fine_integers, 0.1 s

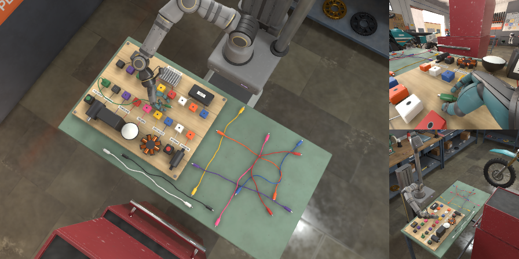R 461 -143 13, -15 70 -70, 98 21 0, 17, tips 13 18 105, 13 60 106, 5 36 62. Base. Camera 728 174 1159, -20 -12 -97, -53 85 0
46107,-14306,1256,-15364,-19089,-6454,1713,1309,1835,10464,1321,6005,10555,530,3613,6204,0,0,0

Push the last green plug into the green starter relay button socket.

46177,-14123,886,-14135,-19912,-5794,1726,1297,1856,10463,1261,5901,10521,527,3637,6175,7,7,3
